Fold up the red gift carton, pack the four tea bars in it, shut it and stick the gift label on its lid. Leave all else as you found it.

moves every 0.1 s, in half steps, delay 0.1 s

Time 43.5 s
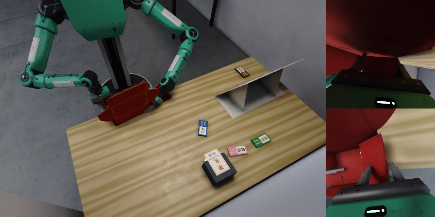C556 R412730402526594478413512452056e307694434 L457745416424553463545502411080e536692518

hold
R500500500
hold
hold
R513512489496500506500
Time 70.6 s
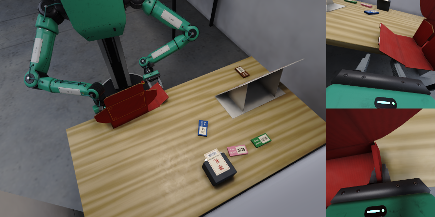C556 R411743389516593466413498451009e313694432 L483751454542540418411499454060e539693530

hold
L496472497501504502500
L493446495503508505500
L489434487504510509500
L485436483505512511500e523456498
L481438478508516512500
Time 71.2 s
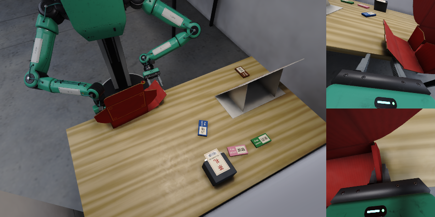C556 R411744389516593467413498451009e313694432 L481743452536543417409497458060e542688531

L475440476510516515500
L469444473511516519500
L465450470514516520500
L461456466514516520500
L457462461514516520500e501470466
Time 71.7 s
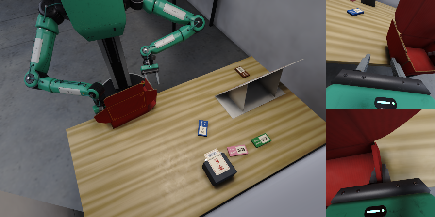C556 R411744389516593466413498451009e313695432 L475728445518554418405486471060e547677530

L451470459513516523500e499472461
L449474458512516525506
L452486457514518529500
L455496453514522533500
L459508451516522537500
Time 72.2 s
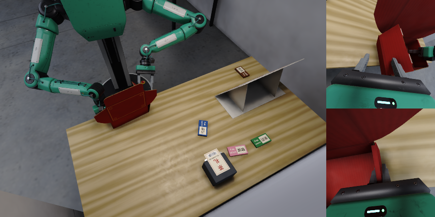C556 R411744389516593466413498451009e313695432 L463721435493565424407469482066e547671522

L463518451519516535490
L470526457526504521500
L475530461533492504490e469486417
L482528471539484483500
L490522478539480470500
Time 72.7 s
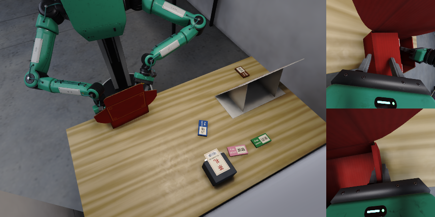C556 R411744388516593466412498452009e313695432 L455726423471574440415451481054e544668510

L494518487536478460500
L497516488532478460500
L498510492520486472500
Le480492472
hold
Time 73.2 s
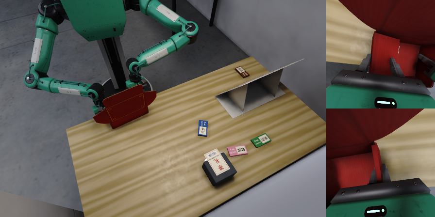C556 R411744388516593466412498452009e313695432 L454730419503593463411486456055e530664487

hold
L505512487515498490500
L510522475529494482496
L509530473523496484500
L508536480508498494496
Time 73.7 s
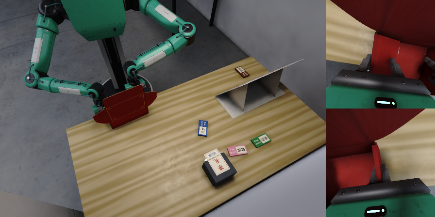C556 R410744388515593466411497454009e313695432 L455732417510596474412497453053e526662481

L512540488
L514540491498500501491
L513536496
L511530499497500499490
L512522505497500499488
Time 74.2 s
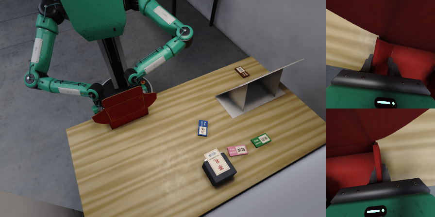C556 R410744388515593466412497453010e313695432 L458739414512597479412501453043e524665480

L510516506499500498490
L511510508499500498489
L511506508499500498490
L511506508501498497490
L509504505502498495490
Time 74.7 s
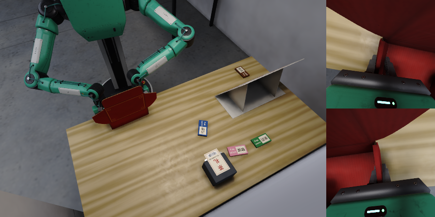C556 R410744388515593466412497453010e313695432 L460741414511597477412498453024e526665482

L506504504502498495490
L506504504502500495490
L504500505
L504498503501498493490e492490488
L504498503502498495490
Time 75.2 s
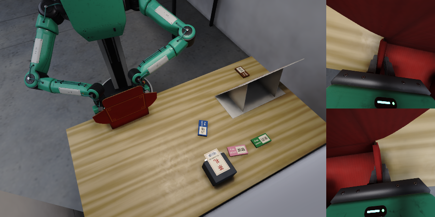C556 R411744388515593466412497453010e313695432 L461740415510597477412498453020e527665483

L501498502502500495491
L501498502502500495492
L499500503502498495493
L498500501502498495495
L498500501502498495495
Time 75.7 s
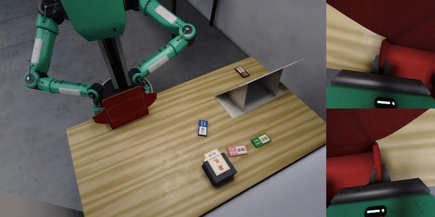C556 R410744388515593466412497453010e313695432 L462740415511597477411499454010e527664483

hold
L497502499498498496509
L497514499489498492500
L498526501477498485500
L495528503472498483509
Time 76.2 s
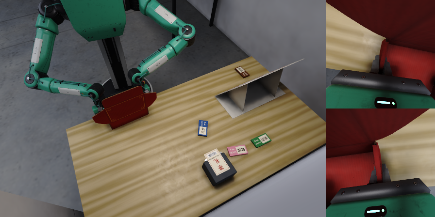C556 R410744388515593466412497453010e313695432 L462741415513596474412500453011e527664483

L495522503474498484509
L496514502480500487500
L495518504487500491500
L495526507
L495532507
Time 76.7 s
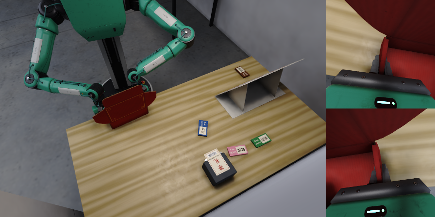C556 R410744388516593466412497452009e312695432 L462744414522588458412499453011e526668483

L495534507
hold
hold
hold
hold
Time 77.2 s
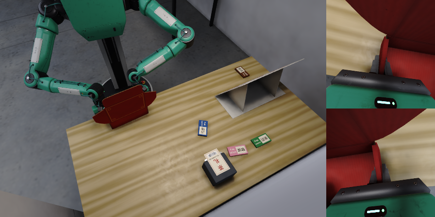C556 R410744388516593466412497453009e313695432 L462744414521589460412499453011e526668483

hold
hold
hold
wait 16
L495516504497498495490
L495502504503498496500e494496492
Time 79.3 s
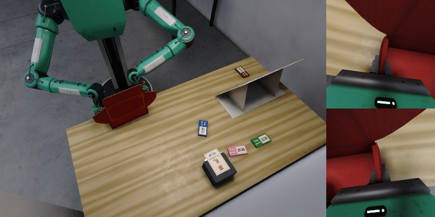C556 R410744388515593466412497453009e313695432 L462744415521589460412499453011e526668483

L495498503510500502500e493492490
L496496502516500506500
L496496502513500505500
L497494499
R507494497 L499490494
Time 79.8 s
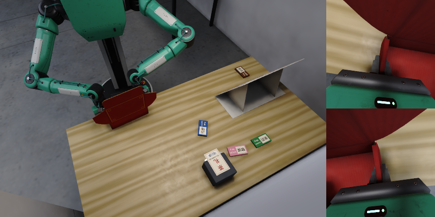C556 R410744388515594469412498453009e313694432 L462744415518592466412500453009e526667483

R512490488 L504486485
R518492473491498504500 L510488471
R524498462491500504500 L517492456504500500500
R528500448 L524494439504502500500e483488479
R533500440491500504500 L527496431
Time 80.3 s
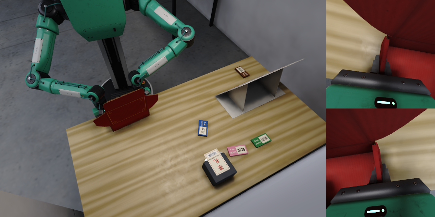C556 R413742382515594469412498453009e317693430 L465743409517593466411500454009e526666482

R533500435491500504500 L528494429504500500500
R534500437491502504500 L527496431504500500500
R530500443e559482485 L525494437504502500500
R526500452 L520496446
R518504464491500504500 L512500461
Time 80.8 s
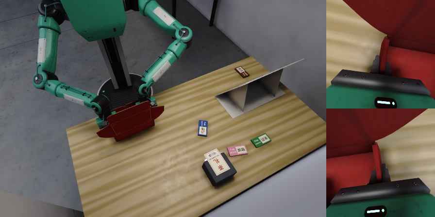C556 R420743366514594469410498456009e330690427 L473743391516593467410500457009e522665478

R514508478 L508504476
R506508490 L502502490
R504504500491498504521 L497498499504498498521
hold
hold
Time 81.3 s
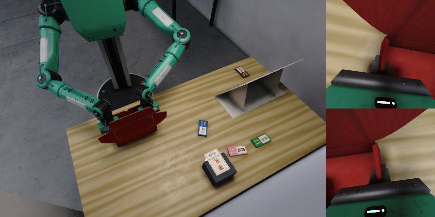C556 R423744361514594468410498456013e335689426 L475744385516593466410500457015e519665476

hold
hold
hold
hold
hold
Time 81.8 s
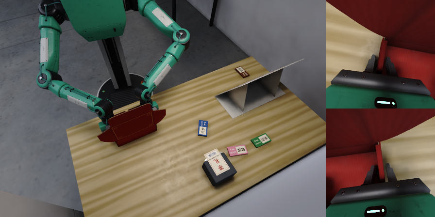C556 R423744361512593465411495456030e336689426 L475744385516593468410501457030e519665475

R498496501
R496496502
hold
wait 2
R498476501 L501476502e501484497
R498450501 L501448502e505472496
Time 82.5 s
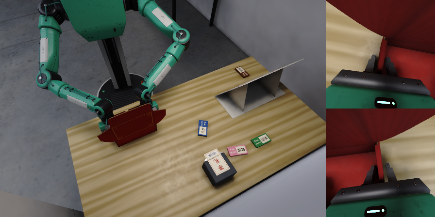C556 R423744361512593465410495456030e335689426 L475744385516593468410501457030e519665475

R498414501 L500408500e510456497
R497394504500500500540 L498390510501502502540e517450503
R484380494501496502540 L492398539501510502540e531450518
R466384490501488502540 L486430580504520500540
R443394479504476503522 L478464611505528502500
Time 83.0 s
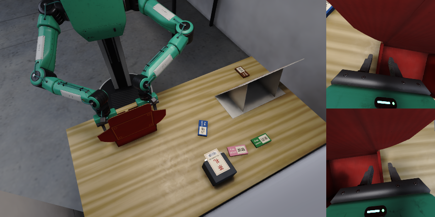C556 R422723360512593465411495455054e333680422 L475723388515593468409501459058e524654477

R424408472505466502500 L474490626505532502500
R413420467505462502500 L475506632507534501500e549496559
R408424467506460504500 L475512632507534501500
R406426466506460504500 L474514635507534501500
R406428468506458504500 L474516635507534501500
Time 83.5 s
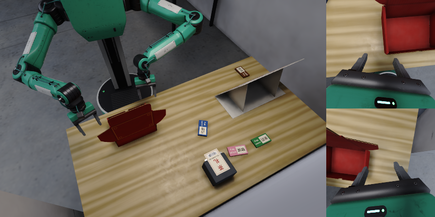C556 R403699353519594473428495431076e318668420 L469720419505595469401501486076e537651493

R404428467506458504500 L476516625508532503500e530506552
R404428467505458502500 L479518612508530503500e524500544
R406426466505458502500 L485518583505522502500
R406426468506458504500 L489516554504514500500
R414428470506460504500 L495510527
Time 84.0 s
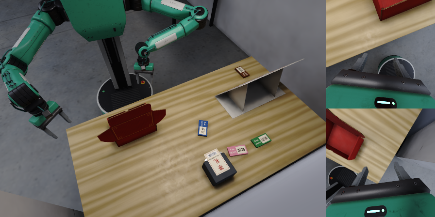C556 R379680343525596486459497409076e308656420 L463724448496596473401500513076e545652506

R423436475504464503500
R443450483502472504500
R462464490501484502500
R483480497501492502500 L499500503
hold
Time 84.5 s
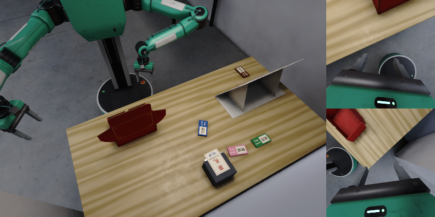C556 R361666337526596496486500401076e310645418 L462725451496597475401500515076e545653507

hold
hold
hold
B503503503
B508509508
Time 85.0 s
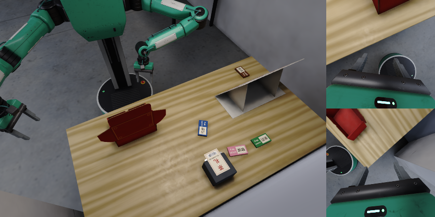C556 R361665337525597497487500401076e310644418 L462725451496597475401500515076e545653507

B514516513
B519522519
R507498501 B524528525
B529534529
B533539533
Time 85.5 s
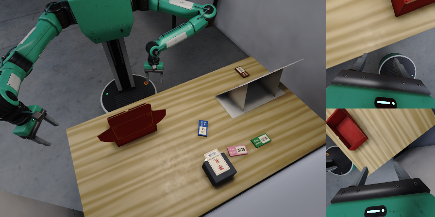C556 R387665329526597499494500400076e329644409 L481725450498597475400500508076e558653511

B537544538
B540548542
B543552544
B545554546
B546556548
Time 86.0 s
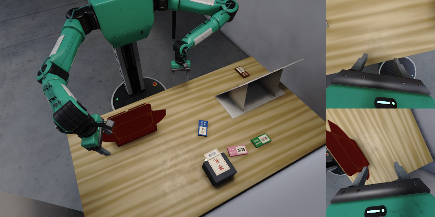C556 R448665319526597502508500400076e376644390 L524725452501597475400500494076e590653523

B547557549
B547558549
B546557548
L499498503 B545555547
B543552545
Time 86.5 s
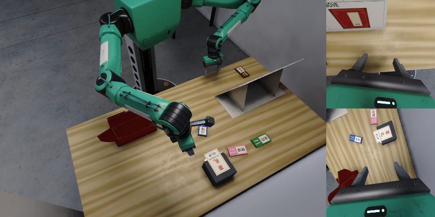C556 R524665319525597507525500403076e440644376 L575725463505597475403500477076e627653544

B541549543
B538545539
B534541535
B530535531
B525529526
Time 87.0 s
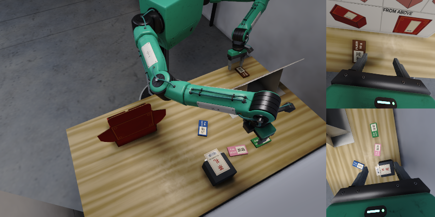C556 R584665329523597510539500408076e494644373 L614725479509597476407499463076e655653568

B520523520
B515518515
B510511509
hold
hold
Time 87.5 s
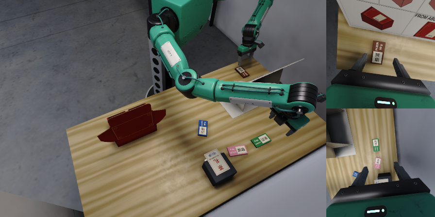C556 R608665336522597511544500410076e520644375 L629725487510597477409499458076e666653579

hold
hold
hold
hold
hold
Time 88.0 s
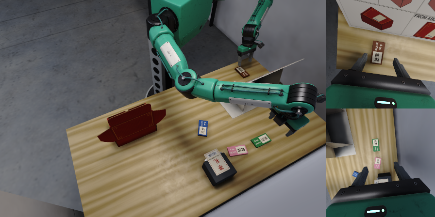C556 R608665335523597511544500410076e520644375 L629725487510597477409500458076e666653579

hold
R502504508 L495498503
R508518516 L490498503
R514552524 L488500503
R516584528 L490500503499500498500
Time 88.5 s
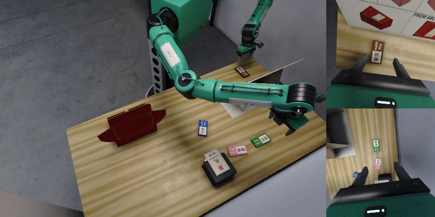C556 R609668337523597511544500410076e520645375 L627725487510597477409500458076e666653579

R518604532500502500500
R520606532
R521606534
R519604535e501552511
R518606532e502548513
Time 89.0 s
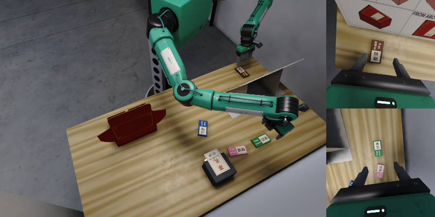C556 R614695345523597511543500410076e519660376 L627725487511597476409500458076e666654578

R513606527501502497500
R511600523
R506590517
R503568510
R501544506
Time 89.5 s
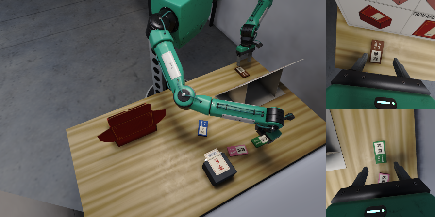C556 R617721350524597511542500409076e518673379 L627725487511597476409500458076e666654579

R499520503
hold
hold
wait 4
R499496503
hold
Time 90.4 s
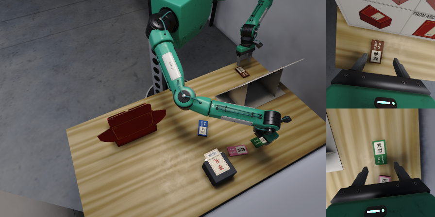C556 R618726351524597511542500409076e518676380 L627725487511597476409500458076e666654579

hold
hold
R520524510500502500500 L509530500
R541552520500504500500 L518560500
R550566525498504501500 L522572500500498500500
